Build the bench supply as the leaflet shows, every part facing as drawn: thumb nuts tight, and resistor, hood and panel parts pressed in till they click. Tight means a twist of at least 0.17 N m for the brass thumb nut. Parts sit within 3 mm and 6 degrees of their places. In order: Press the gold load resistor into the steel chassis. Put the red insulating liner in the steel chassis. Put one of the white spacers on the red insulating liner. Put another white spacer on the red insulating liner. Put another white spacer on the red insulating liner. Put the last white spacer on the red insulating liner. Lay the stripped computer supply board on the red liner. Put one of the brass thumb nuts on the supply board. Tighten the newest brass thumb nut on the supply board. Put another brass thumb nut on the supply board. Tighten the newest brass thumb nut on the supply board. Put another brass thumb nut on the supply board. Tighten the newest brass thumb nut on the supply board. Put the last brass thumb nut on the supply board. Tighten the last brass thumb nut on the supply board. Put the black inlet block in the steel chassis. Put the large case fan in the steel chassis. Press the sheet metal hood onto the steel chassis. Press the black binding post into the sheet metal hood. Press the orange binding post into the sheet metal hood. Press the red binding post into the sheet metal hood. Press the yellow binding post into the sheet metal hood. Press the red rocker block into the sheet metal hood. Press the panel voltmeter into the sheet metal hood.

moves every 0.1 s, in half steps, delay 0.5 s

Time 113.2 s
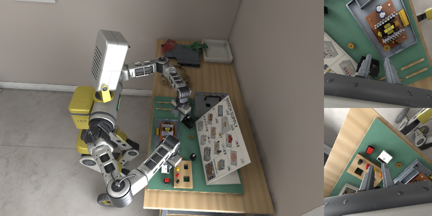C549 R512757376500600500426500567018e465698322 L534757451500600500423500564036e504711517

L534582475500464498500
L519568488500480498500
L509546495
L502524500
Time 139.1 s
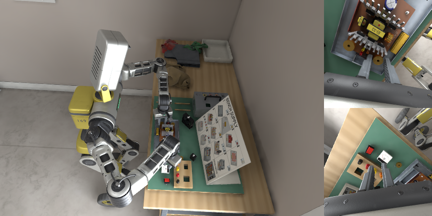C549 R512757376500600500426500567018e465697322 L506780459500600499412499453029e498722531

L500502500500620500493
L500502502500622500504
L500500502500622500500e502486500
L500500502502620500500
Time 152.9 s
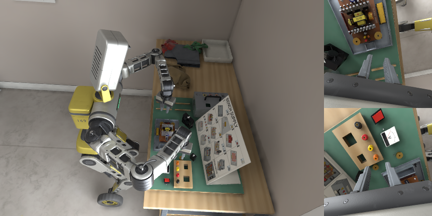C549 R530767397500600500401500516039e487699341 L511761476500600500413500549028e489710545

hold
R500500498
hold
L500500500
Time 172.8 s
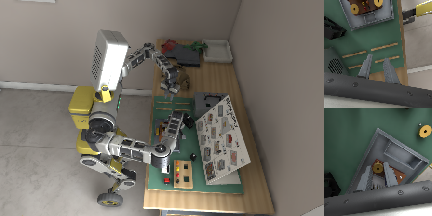C549 R523780430500600500438500422028e501708364 L516757492499600500413500549028e480710554

R500500500500592500500e500490502
R500500500500610500500
R500500500500612500500
R500500500500612500493
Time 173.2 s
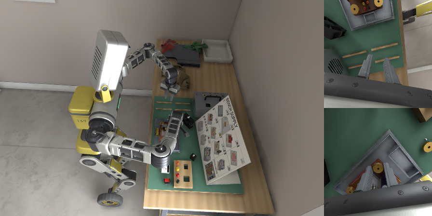C549 R523780430500600500446500416028e501708364 L516757492499600500413500549028e480710554

R500500500500610500504
R500500500500610500500e500492502
R502500500500596500510
R502500500500516500506
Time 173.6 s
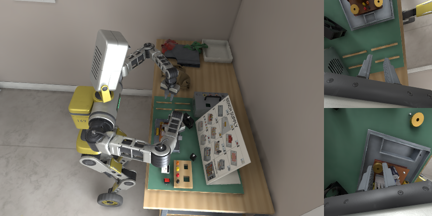C549 R523780430500600500403500474022e501706364 L516757492499600500413500549028e480710554

R500500500500430500500
R498500500500388500500
R498500500500380500500
R500500500500380500500e500502500
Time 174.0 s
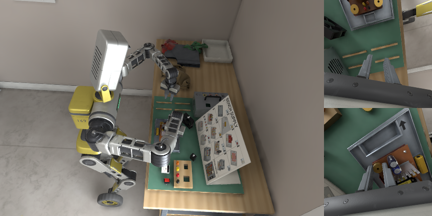C549 R523780430500600500413500550032e501705365 L516757492499600500413500549028e480710554

R500500500500380500500
R500500500500380500500
R500500498500396500488
R500500500500478500500
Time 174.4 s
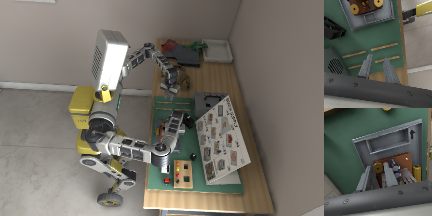C549 R523780430500600500401500485028e501707364 L516757492499600500413500549028e480710554

R500500500500568500500e500490502
R500500500500612500500
R500500500500620500500
R500500500500620500500
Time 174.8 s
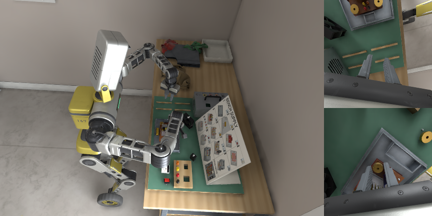C549 R523780430500600500446500416021e501708364 L516757492499600500413500549028e480710554

R500500500500620500500
R500500500500622500500
R502500500500604500510e500492502
R502500500500522500507
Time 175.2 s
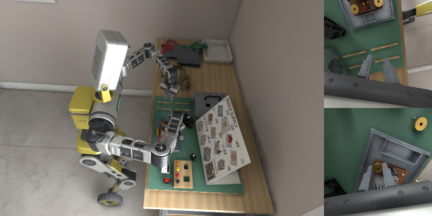C549 R523780430500600500406500467021e501706364 L516757492499600500413500549028e480710554

R500500500500432500500
R498502500500388500500
R500500500500380500500
R500500500500380500500e500500500
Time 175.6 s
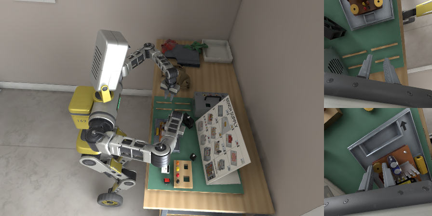C549 R523780430500600500413500549029e501706365 L516757492499600500413500549028e480710554

R500500500500380500500
R500500500500378500500
R500500500500396500489
R500500500500480500500
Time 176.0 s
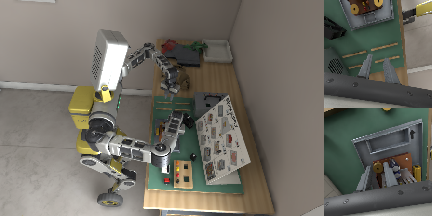C549 R523780430500600500401500485028e501707364 L516757492499600500413500549028e480710554

R500500500500568500500
R500500500500612500500e500492502
R500500500500620500495
R500500500500620500500
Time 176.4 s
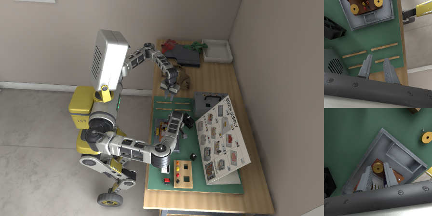C549 R523780430500600500446500416022e501707364 L516757492499600500413500549028e480710554

R500500500500620500500
R500500500500620500500e500492502
R502500500500604500510
R502500500500522500507
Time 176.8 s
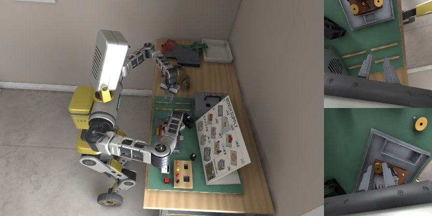C549 R523780430500600500406500467021e501707364 L516757492499600500413500549028e480710554

R502500500500432500500
R498500500500388500500
R500500500500380500500
R500500500500380500500e500500500
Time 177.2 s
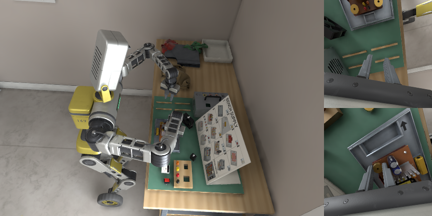C549 R523780430500600500413500549021e501705365 L516757492500600500413500549028e480710554

R500500500500380500500
R500500500500380500500
R500500500500396500489
R500500500500478500500
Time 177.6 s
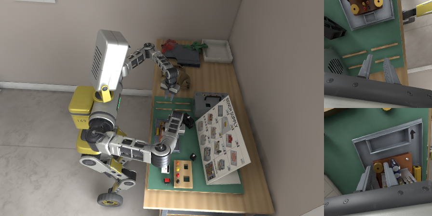C549 R523780430500600500401500485028e501707364 L516757492499600500413500549028e480710554

R500500500500568500500
R500500500500612500500e500492502
R500500500500620500500
R500500500500620500495
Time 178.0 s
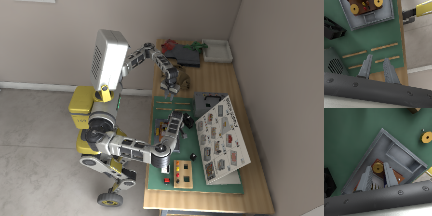C549 R523780430500600500446500416028e501708364 L516757492499600500413500549028e480710554

R500500500500622500500
R500500500500622500500e500492502
R502500500500604500510
R502500500500520500507
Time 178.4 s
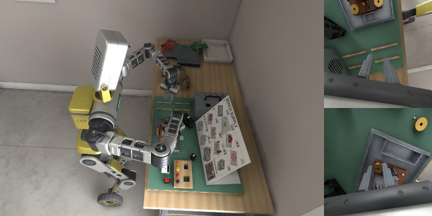C549 R523780430500600500406500467021e501707364 L516757492499600500413500549028e480710554

R500500500500432500500
R498500500500388500500
R500500500500380500500e500502500
R500500500500380500500
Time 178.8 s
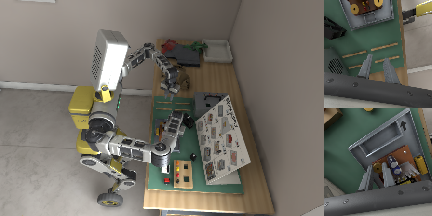C549 R523780430500600500413500549031e501706365 L516757492500600500413500549028e480710554

R500500500500380500500
R500500500500380500500
R500500500500394500489
R500500500500474500500e500498500
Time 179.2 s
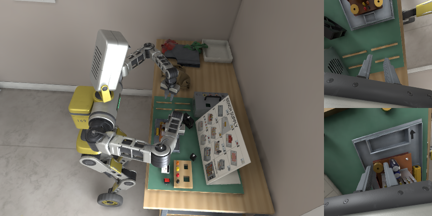C549 R523780430500600500401500485028e501707364 L516758492499600500413500549028e480710554

R500500500500562500500
R500500500500604500500
R500500500500610500494
R500500500500612500500e500492502
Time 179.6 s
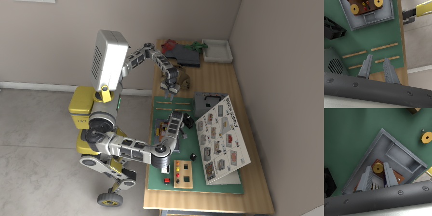C549 R523780430500600500446500416022e501708364 L516757492499600500413500549028e480710554

R500500500500612500500
R500500500500612500500
R500500500500604500500
R502500500500564500500
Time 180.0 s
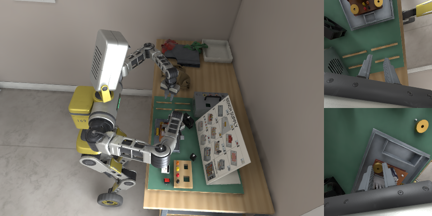C549 R523780430500600500408500461022e501707364 L516757492499600500413500549028e480710554

R502500500500524500500
hold
hold
R502500500500454498510e500494502
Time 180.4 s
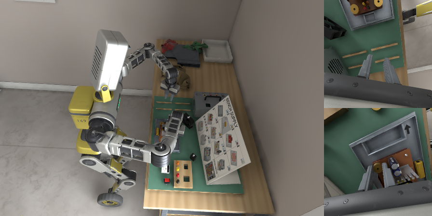C549 R523780430500600500408500540022e501706364 L516757492499600500413500549028e480710554

R502500500500408498506
R500500500500388500500
R500500500500388502500
R500500500500388500500
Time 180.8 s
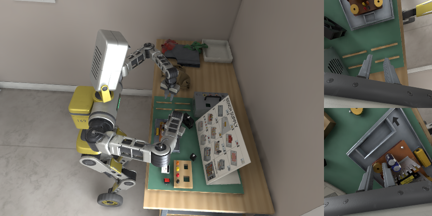C549 R523780430500600500413500550022e501706365 L516757492500600500413500549028e480710554

R500500500500388500500
R500500500500388500500
R500500500500404500489e500498500
R500502500500484500500
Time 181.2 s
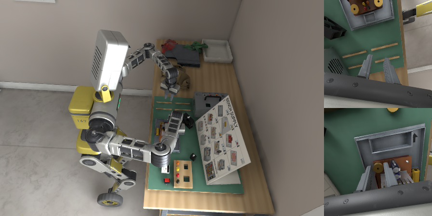C549 R523780430500600500403500478028e501706364 L516757492499600500413500549028e480710554

R500500500500570500500
R500500500500612500500
R500500500500620500493
R500500500500622500504e500492502
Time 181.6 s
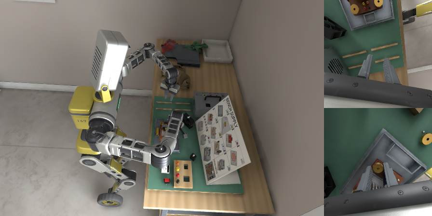C549 R523780430501600500447500415023e501707364 L516757492499600500413500549028e480710554

R500500502500622500500
R500500502502620500500
R500500502502604500510
R502500502502522500506
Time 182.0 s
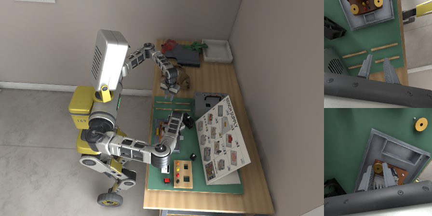C549 R523780430501600500406500466022e501707364 L516757492499600500413500549028e480710554

R502500500500432500500e500500500
R500500498500388500500
R500500500500380500500
R500500500500380500500
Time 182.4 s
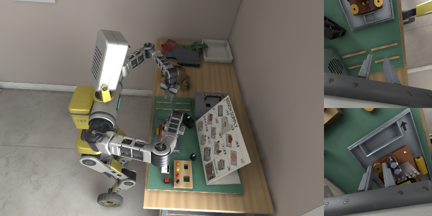C549 R523780430500600500413500549032e501706364 L516757492499600500413500549028e480710554

R500500500500380500500
R500500500500380500500e500502500
R500500500500396500489
R500500500500478500500
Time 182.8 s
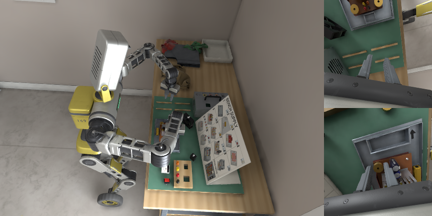C549 R523780430500600500401500485028e501707364 L516757492499600500413500549028e480710554

R500500500500568500500
R500500500500612500500
R500500500500620500494e500490502
R500500500500620500500
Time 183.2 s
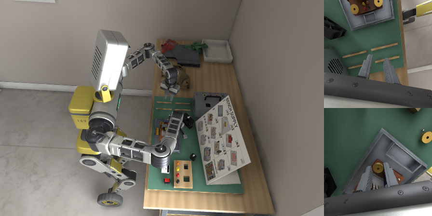C549 R523780430500600500446500416022e501708364 L516758492499600500413500549028e480710554

R500500500500620500500
R500500500500620500500
R500500500500604500510
R502500500500522500507
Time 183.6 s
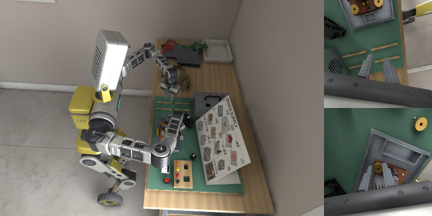C549 R523780430500600500406500467021e501707364 L516757492500600500413500549028e480710554

R500500500500432500500e500500500
R500500500500388500500
R500500500500380500500
R500500500500380500500
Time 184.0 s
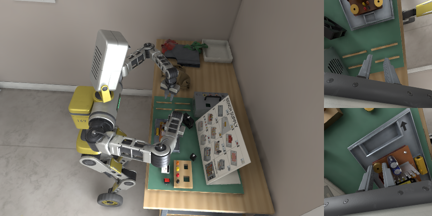C549 R523780430500600500413500549031e501706364 L516757492499600500413500549028e480710554

R500500500500380500500e500502500
R500500500500380500500
R500500500500396500489
R500500500500478500500
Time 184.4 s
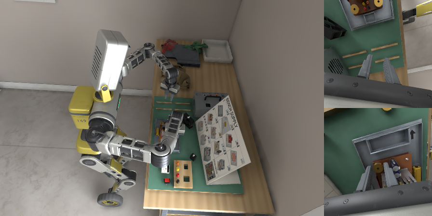C549 R523780430500600500401500485028e501707364 L516757492499600500413500549028e480710554

R500500500500568500500
R500500500500612500500e500490502
R500500500500620500500
R500500500500620500495
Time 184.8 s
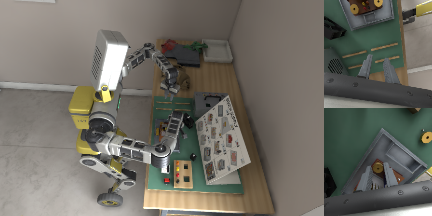C549 R523780430500600500446500416028e501708364 L516757492499600500413500549028e480710554

R500500502500620500500
R500500502500620500500
R500500500500604500510e500492502
R502500500500522500507
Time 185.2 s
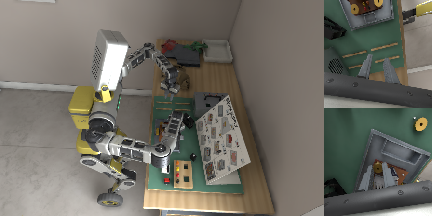C549 R523780430500600500406500467021e501707364 L516757492500600500413500549028e480710554

R502500500500434500500
R500502500500388500500
R500500500500380500500
R500500500500380500500
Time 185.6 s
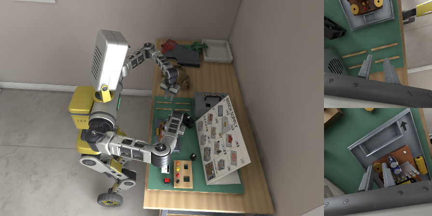C549 R523780430500600500413500549021e501706365 L516757492499600500413500549028e480710554

R500500500500380500500e498498496
R498500500500380500500
R500500500500396500489
R500500500500478500500
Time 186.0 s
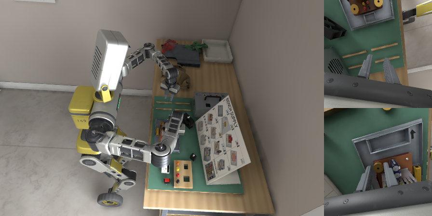C549 R523780430500600500401500485028e501707364 L516757492499600500413500549028e480710554

R500500500500568500500
R500500500500612500500
R500500500500620500500e500490502
R500500500500620500495
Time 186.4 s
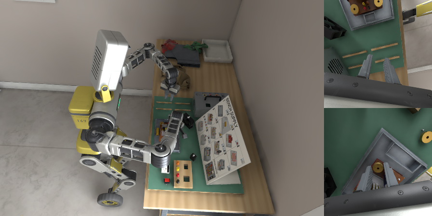C549 R523780430500600500446500416028e501707364 L516757492499600500413500549028e480710554

R500500500500620500500
R500500500500620500500
R500500500500606500510
R500500500500526500507
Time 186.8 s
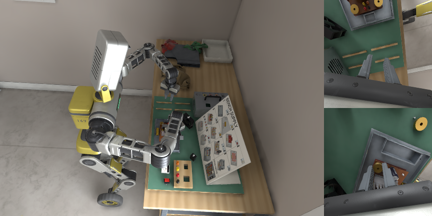C549 R523780430500600500406500467021e501707364 L516757492500600500413500549028e480710554

R502500500500440500500e500500500
R500500500500396500500
R500500500500388500500
R500500500500388500500
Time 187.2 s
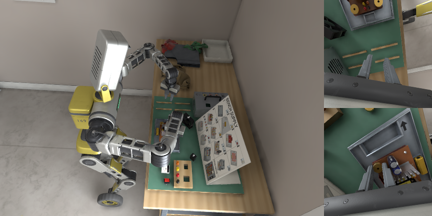C549 R523780430500600500413500549026e501706365 L516757492499600500413500549028e480710554

R500500500500390500500
R500500500500390500500e500500500
R500500500500396500500
R500500500500434500500
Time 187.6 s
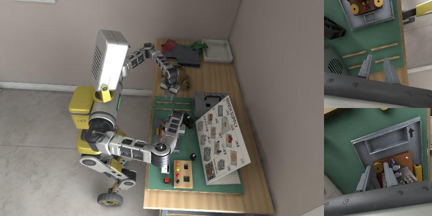C549 R523780430500600500400500491028e501707364 L516757492499600500413500549028e480710554

R500500500500476500500
R500500500
hold
R500500500500508500472
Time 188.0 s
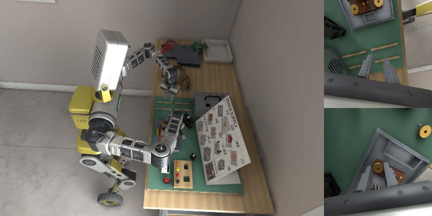C549 R523780430500600500438500422028e501707364 L516757492499600500413500549028e480710554

R500500500500542500500
R500500500500580500500
R500500500500598500500
R500500500500598500500e500492502
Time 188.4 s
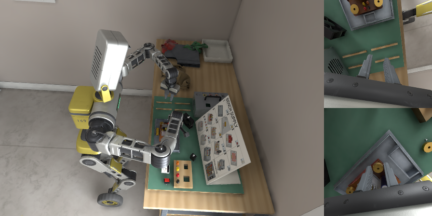C549 R523780430501600500446500416028e501708364 L516757492499600500413500549028e480710554

R500500500500576500500
R500500500500550500500
R500500500500476500500
hold
